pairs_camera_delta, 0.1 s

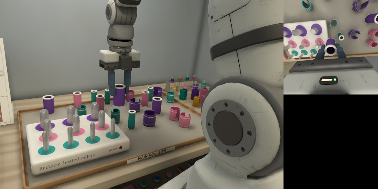R -69 -13 659, -6 93 36, 86 -13 49, 37. Camera 376, 7 -93 -35

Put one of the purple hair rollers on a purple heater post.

position x=-46 y=-15 z=+1 rotation rx=+0.0 ry=-0.1 rz=+0.3 grip=-6
